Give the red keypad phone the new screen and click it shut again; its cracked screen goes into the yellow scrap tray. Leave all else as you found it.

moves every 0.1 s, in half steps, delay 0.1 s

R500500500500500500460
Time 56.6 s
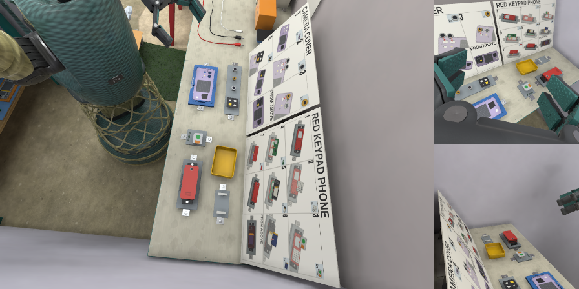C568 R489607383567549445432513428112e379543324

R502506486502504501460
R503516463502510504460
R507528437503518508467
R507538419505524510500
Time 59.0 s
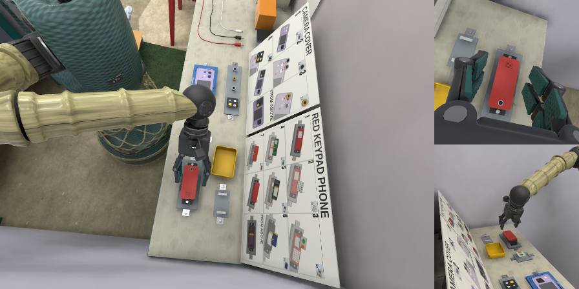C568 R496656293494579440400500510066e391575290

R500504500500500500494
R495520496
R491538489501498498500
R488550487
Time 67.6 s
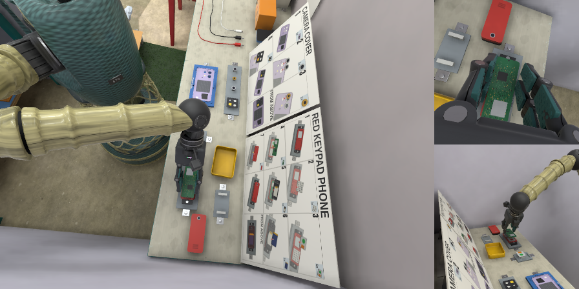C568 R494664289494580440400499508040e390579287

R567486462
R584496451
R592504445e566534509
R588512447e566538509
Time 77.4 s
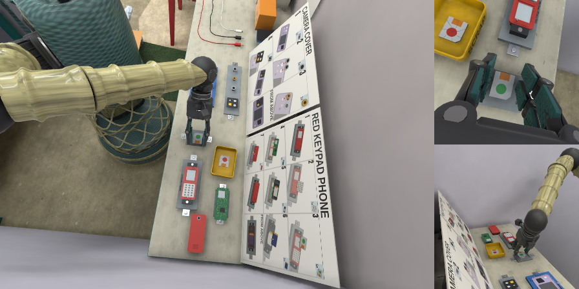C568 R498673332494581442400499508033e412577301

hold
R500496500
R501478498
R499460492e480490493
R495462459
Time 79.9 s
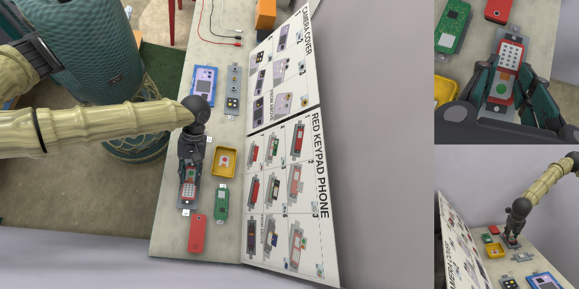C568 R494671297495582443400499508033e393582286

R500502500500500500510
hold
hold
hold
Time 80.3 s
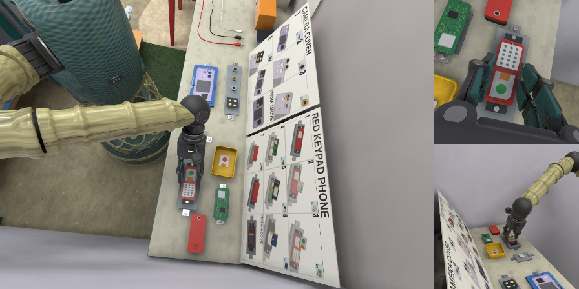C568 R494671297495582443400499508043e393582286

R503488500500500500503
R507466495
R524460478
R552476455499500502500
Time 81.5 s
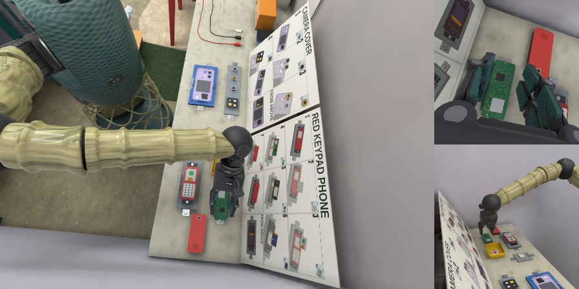C568 R521670273494580440400499509046e410591289

hold
hold
R497510500
R498522499
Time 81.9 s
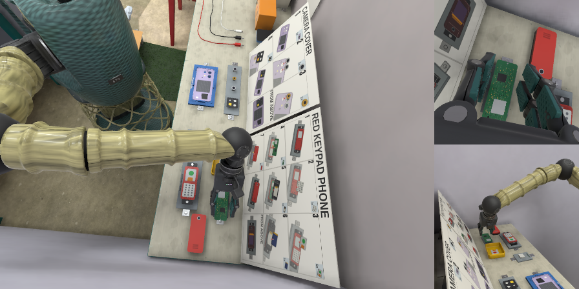C568 R521671273494580440400499508046e410592289

R500522500
R500514500
R499506502
R500502500
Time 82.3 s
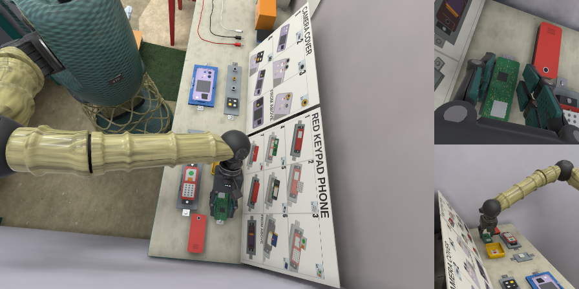C568 R521674273494580440400499508046e411593288

hold
R502500501500500500489
hold
hold
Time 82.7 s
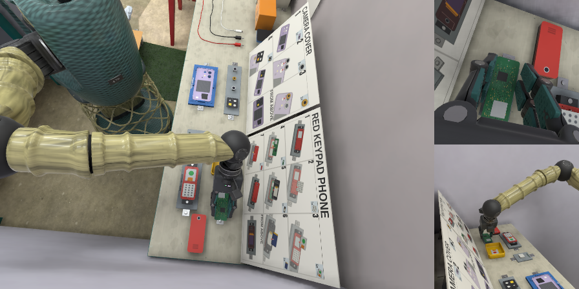C568 R521675273494580440400499508040e411593288

hold
R500496500
R500478500
R495460503
R472454518
R446460532
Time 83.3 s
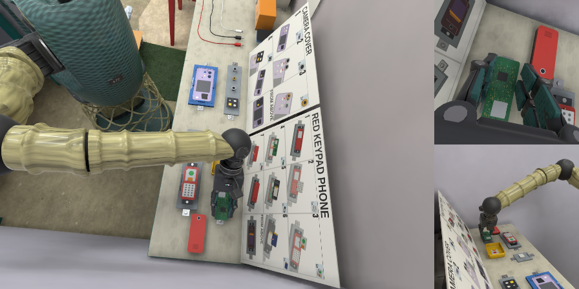C568 R520669273494580440400499508040e407589289

R427474542
R414490550
R413502552
R421506549e448484487
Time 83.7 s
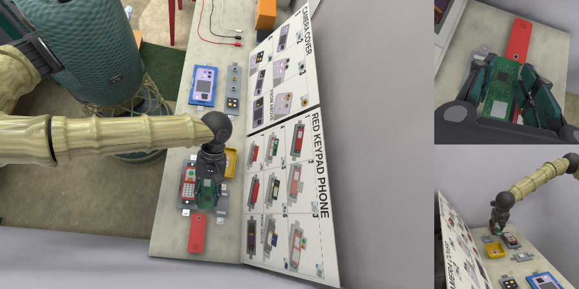C568 R503664283495579439400500508040e394581287

R447518534
R474528515
R492522506
R497508503
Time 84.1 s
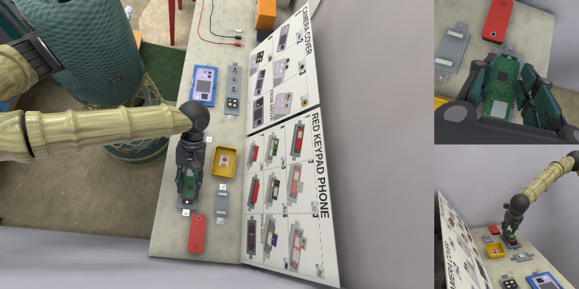C568 R494669289494580440400499508040e390582285

hold
hold
R503506500
R503508500
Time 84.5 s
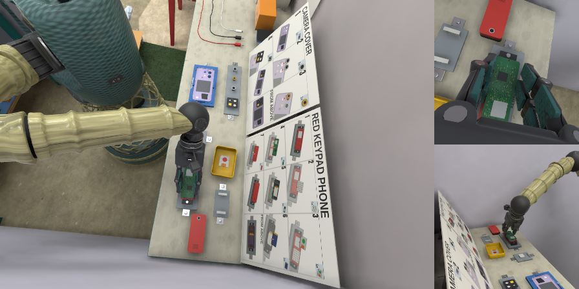C568 R493669289494580440400499508040e390582285

R500508500
R500506500
R500504500
R500504500
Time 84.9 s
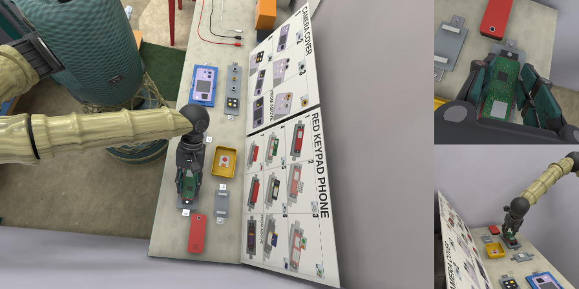C568 R494671289494580440400499508040e391582285

hold
hold
R502504501
hold
hold
hold
R502504501
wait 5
R500504503502498501510
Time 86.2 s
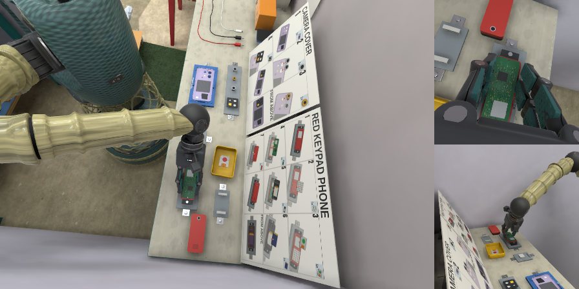C568 R494671289494579440400499508040e391582285

R500504503502498501506
R502504501500500500500
hold
R501486496500500500512
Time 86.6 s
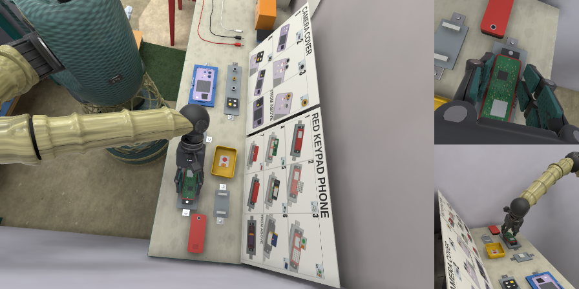C568 R494671289494580440400499508048e391583285

R503462490
R507456467
R515476431
R522496400
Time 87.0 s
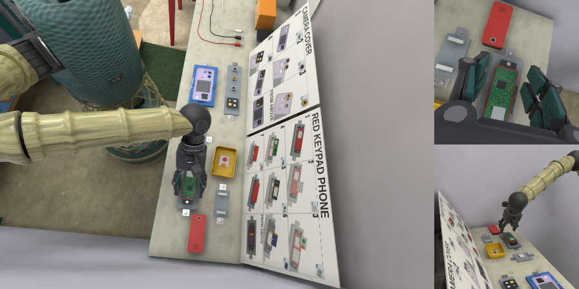C568 R496665278494580440400499508060e388582285

R524502392
R523502396498500499500
R522502400e501532480
R517514422
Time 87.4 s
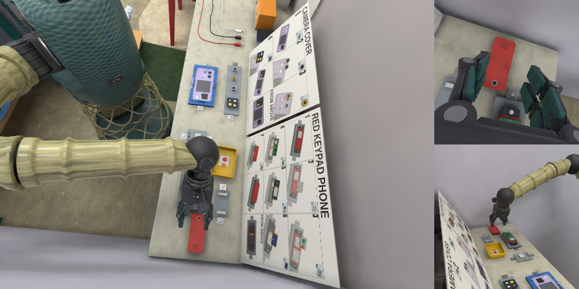C568 R501665258494580440400499508060e388588280

R509530455
R504528483
hold
R500502500
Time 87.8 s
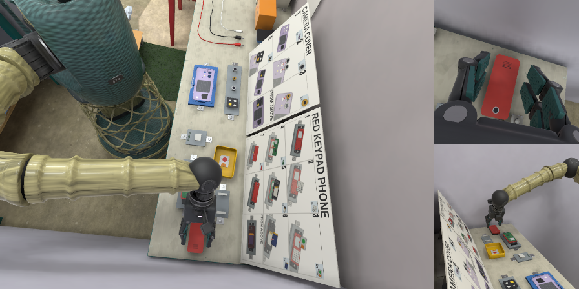C568 R502670252494580440400499508060e389592279

hold
hold
R500514500
R500528500
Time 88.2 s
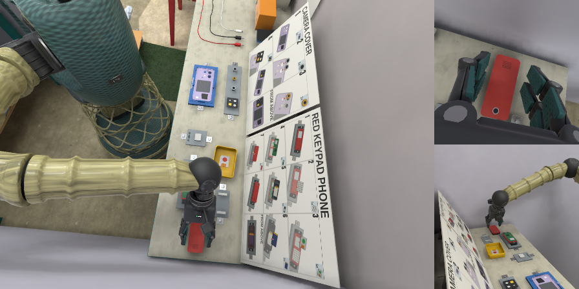C568 R502671252495580440400499508060e389592278

R500530500
R500522500
R499510502
hold
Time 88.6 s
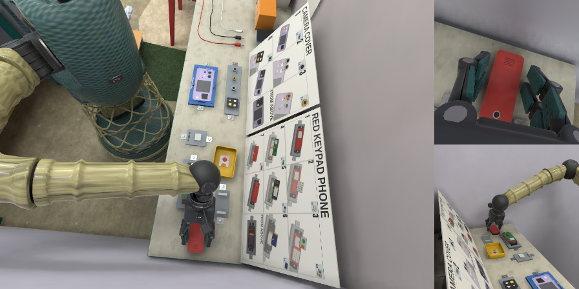C568 R502676252495580440400499508060e390594278

R500500500
R500500500500500500460
R500500500500502500460
R500500500500500500460
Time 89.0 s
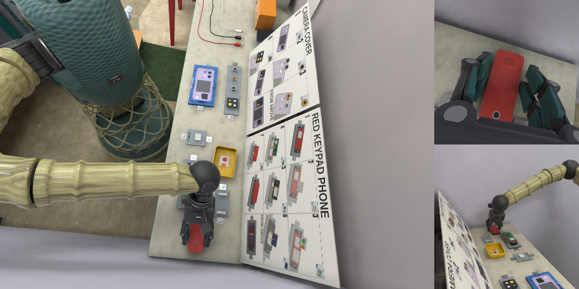C568 R502676252494580440400499508047e390594278

R502500501500500500490
R500496503500500500490
R499480502500500500490
R499460504
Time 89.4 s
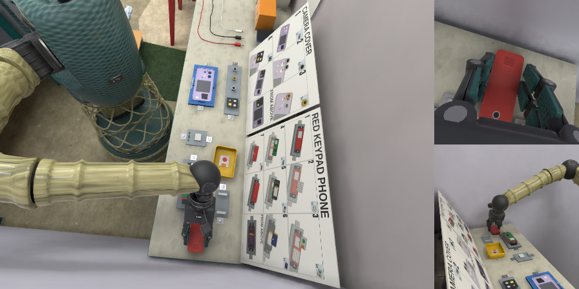C568 R502674252494580440400499508047e390593278

R496446520
R492444543
R486462572
R483486591
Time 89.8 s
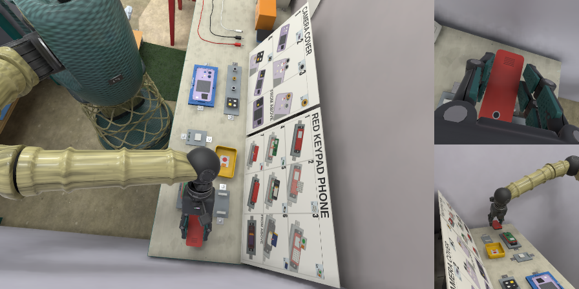C568 R499664264495580440400500508047e387586281

R481500599
R481502599
R480502597
R483506588e512490513
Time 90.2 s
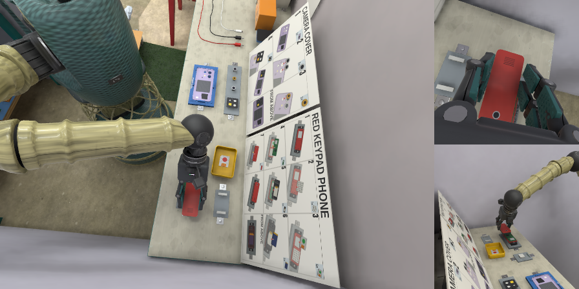C568 R495664283495579439400500508047e389581285

R489518559
R495528527
R499522510
hold
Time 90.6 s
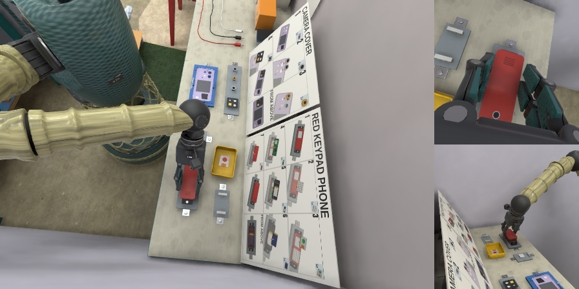C568 R494669291494580440400499508047e391581286

hold
hold
R500504497
R500506497
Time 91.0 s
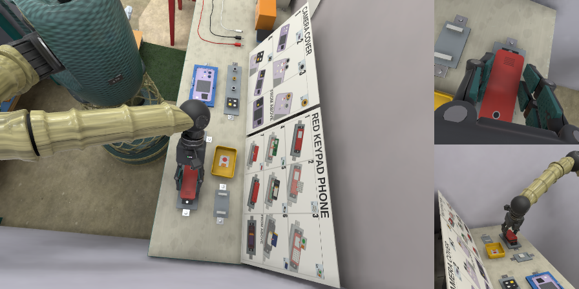C568 R494669291494580440400499508047e391582286

R498504499
R500504500
hold
R500502500
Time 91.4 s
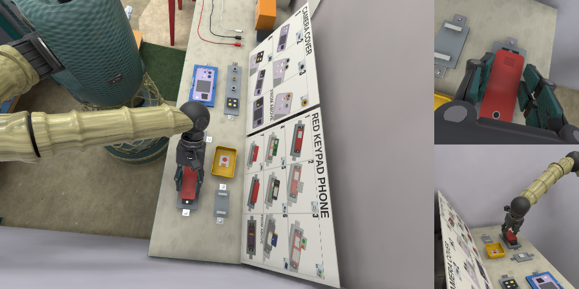C568 R494670290494580440400499508047e391582286

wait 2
R500506500
R500512500
R500518500
R500524500
R500526500
